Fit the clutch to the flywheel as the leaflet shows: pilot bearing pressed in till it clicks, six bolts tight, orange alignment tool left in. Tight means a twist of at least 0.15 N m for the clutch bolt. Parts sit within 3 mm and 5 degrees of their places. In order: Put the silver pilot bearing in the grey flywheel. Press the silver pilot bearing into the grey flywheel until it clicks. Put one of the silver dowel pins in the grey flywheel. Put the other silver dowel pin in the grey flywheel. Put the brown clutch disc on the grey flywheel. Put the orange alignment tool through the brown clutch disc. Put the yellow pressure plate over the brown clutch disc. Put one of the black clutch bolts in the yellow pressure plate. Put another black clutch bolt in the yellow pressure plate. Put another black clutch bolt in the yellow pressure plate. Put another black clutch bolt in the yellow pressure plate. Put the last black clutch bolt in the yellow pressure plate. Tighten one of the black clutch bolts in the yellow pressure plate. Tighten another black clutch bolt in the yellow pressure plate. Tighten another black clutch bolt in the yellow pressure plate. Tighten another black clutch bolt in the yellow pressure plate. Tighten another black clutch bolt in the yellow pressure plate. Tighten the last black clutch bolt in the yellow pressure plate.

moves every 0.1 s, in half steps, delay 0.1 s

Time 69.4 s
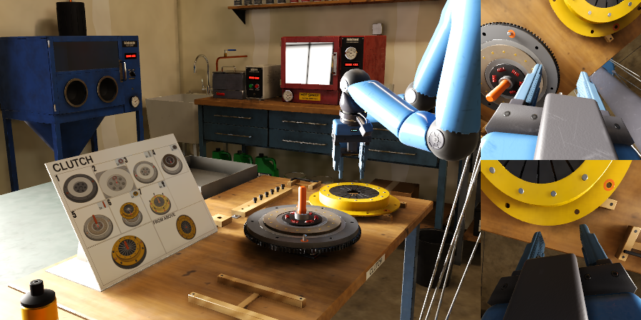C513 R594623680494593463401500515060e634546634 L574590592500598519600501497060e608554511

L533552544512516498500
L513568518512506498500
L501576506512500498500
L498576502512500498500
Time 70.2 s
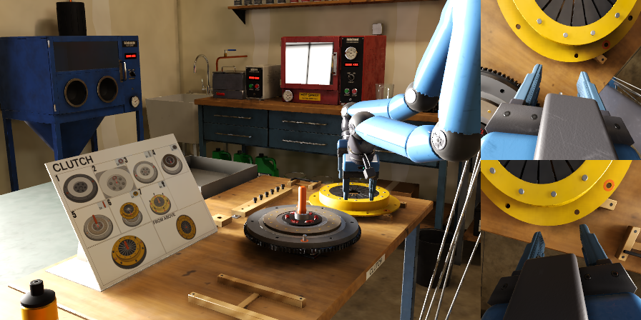C513 R594623680494593463401500515060e634546634 L583617603506594534599500485060e609554509

L498520500
L500506498
hold
hold
hold
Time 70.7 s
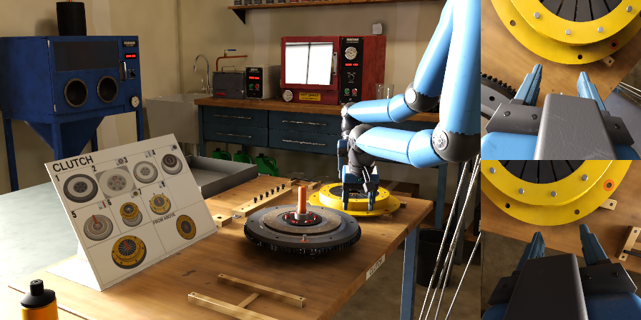C513 R594623680494593463401500515060e634546634 L583623602505593537599500485060e610555508

hold
hold
L498500500
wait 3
R500514498 L503514504
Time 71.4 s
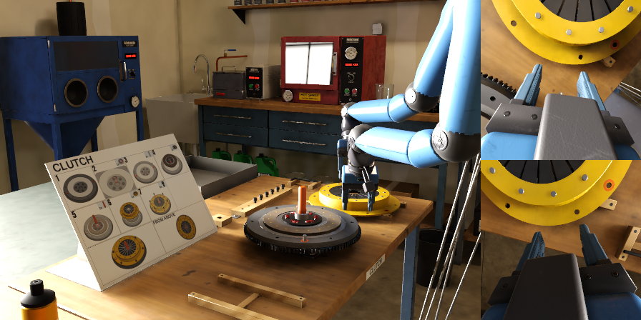C513 R594623680494593463401500515060e634546634 L582623603505593537599500485060e610555508

R500530498 L503530506
R500540498 L503540506
R499540496 L503540506
R499530494 L501530508
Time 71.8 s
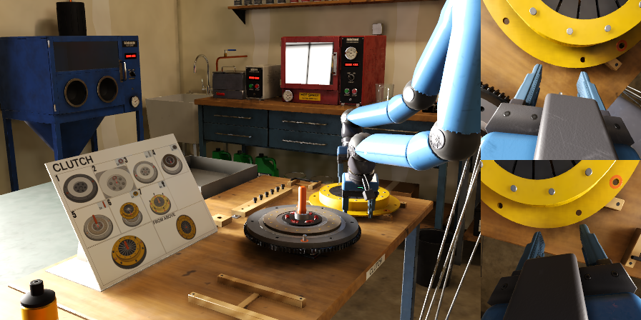C513 R594629680494593463401500515060e633545636 L583630604505593536599500485060e609554510

R500518490 L501518508
R500508488 L502508510
R500502486 L502500514
R500498484 L502494516
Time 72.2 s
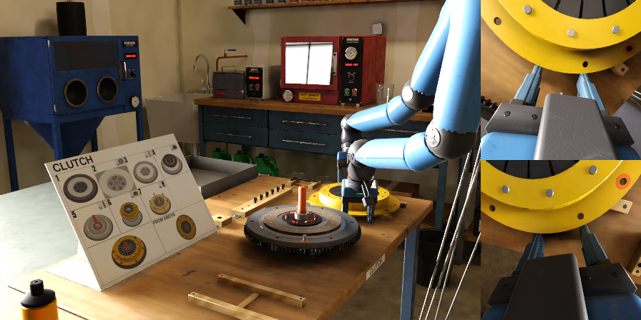C513 R594633679494593464401500515060e633545636 L583633605505593536599500485060e608554513

R499494480496498501500 L501490518504498499500
R499488480492498501500 L501484520508498499500
R499480480488498502500 L501476520512498498500
R501472480482498503500 L501466520520498497500
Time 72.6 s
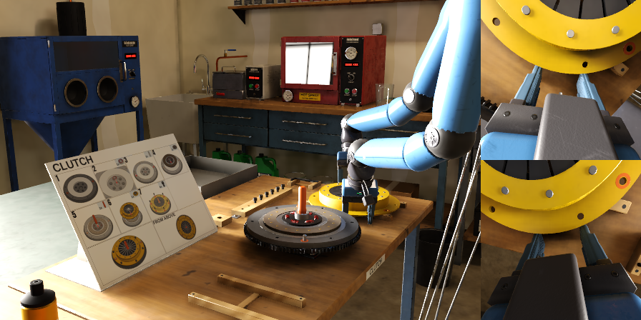C513 R594633679494593464401500516060e634546635 L583633605506594535599500485060e608554513

R501466478476498504500 L501456522526498498500
R501464478474498504500 L499452522528500498500
R501466480476500504500 L497452523528500498500
R501476482 L497460523
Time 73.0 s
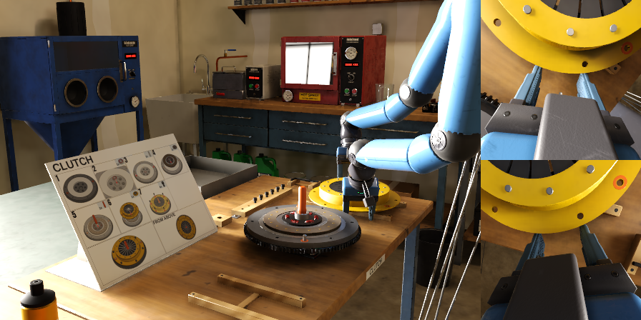C513 R593628678493588454401500515060e632544639 L584630605508589545599499485060e609555508

hold
R501490482492498501500
hold
hold
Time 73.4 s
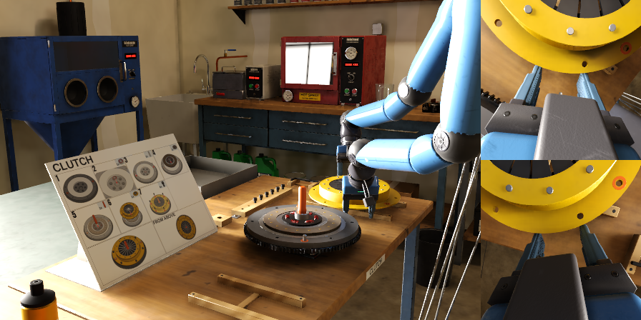C513 R593627678493587451401500515060e632542641 L584629605508588547599499485060e610555507

R500480484492500501500 L493464523512500502500
R494468487 L490452526514500502500
R487454492490498502500 L482438531
R480444491 L477428532514498500500
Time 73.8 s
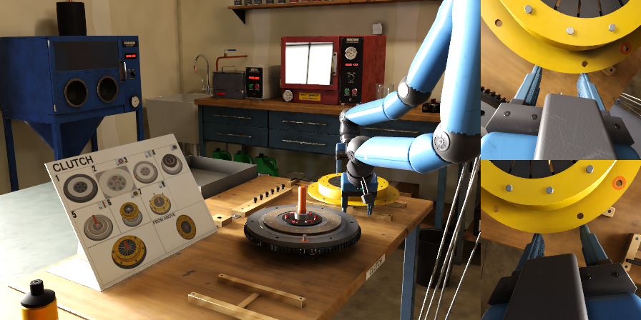C513 R592624679492587451401500515060e632542641 L583626606508587548599499485060e610555506

R468432489490500502500 L464418528
R456426478 L452412519514500502500
R444430462490498502500 L440416503
R435438447 L433424486
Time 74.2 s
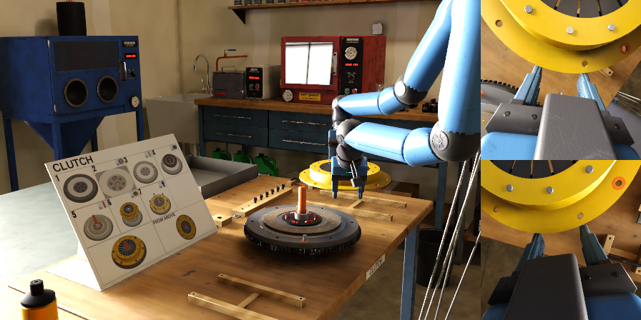C513 R584612680492586449401500516060e629541642 L574613607509586550599499484060e609555507

R434444437 L432432476
R434446435 L431434474510498502500
R433446433 L431436472
R433446433 L431436474
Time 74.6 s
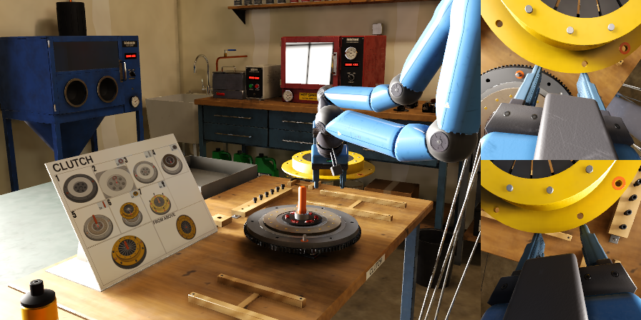C513 R569602671492585449401501516060e624541638 L559603598510586550599498484060e607554507

R435448433 L433438472
R437450429 L436440467
R443456420 L441446458
R450462409 L449454447513498504500
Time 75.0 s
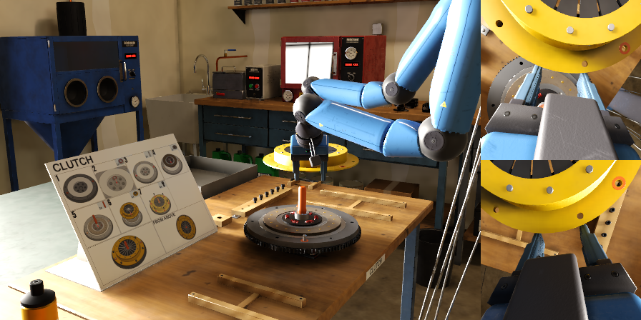C513 R555594661492585449401501516060e618541635 L545595588510586550599498484060e603554509

R460472399490498503500 L460462437
R472478393 L469470432
R479482390 L479476430510498502500
R485484389490496502500 L485480427
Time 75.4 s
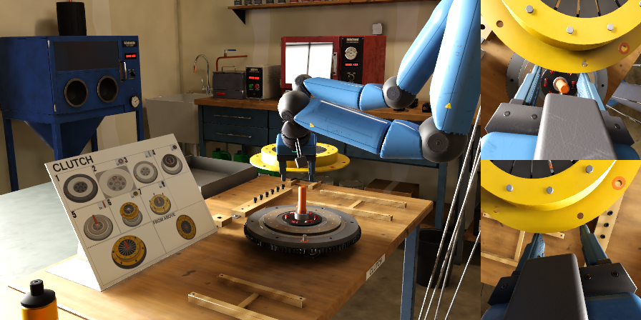C513 R546591643492585448401500516060e616543628 L536592571510585552599498484060e601554506

R491486388 L493482428510498502500
R495486389488496504500 L497482428510498502500
R501484389 L503482427
R506484390 L507484428510498502500
